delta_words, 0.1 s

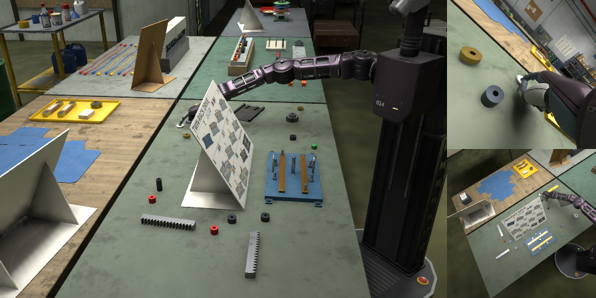R -144 739 1631, -21 98 3, -97 -21 14, 0, tips 28 66 79, 25 95 101, 5 33 54, -8 32 49, -18 32 46. Base. Camera 739, -1 46 89, 100 2 0

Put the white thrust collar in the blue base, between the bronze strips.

R right 9 down 4 near 6 tipright 1 open 1t500501500i500498501m500500500r500500500l500500500 B500500500
